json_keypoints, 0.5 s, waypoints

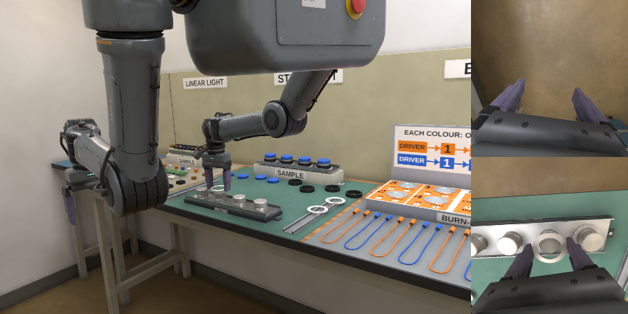R 598 -267 75, -1 0 -100, 95 31 -1, 65. L 500 199 132, 0 0 -100, 0 100 0, 94. Base. Camera -436 466 450, 77 -61 -21, -63 -77 -6
{"right": {"points": [598.4, -266.9, 194.6, 557.2, -280.2, 74.9, 638.1, -254.0, 74.3]}, "left": {"points": [500.0, 199.3, 252.1, 500.1, 256.3, 132.1, 500.1, 142.3, 132.1]}, "base": [0.0, 0.0, 0.000]}

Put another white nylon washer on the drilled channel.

{"right": {"points": [597.6, -266.8, 189.4, 558.8, -279.4, 69.7, 635.2, -254.9, 69.2]}, "left": {"points": [499.9, 199.5, 252.1, 499.9, 256.6, 132.2, 499.9, 142.6, 132.1]}, "base": [0.1, -0.1, 0.000]}
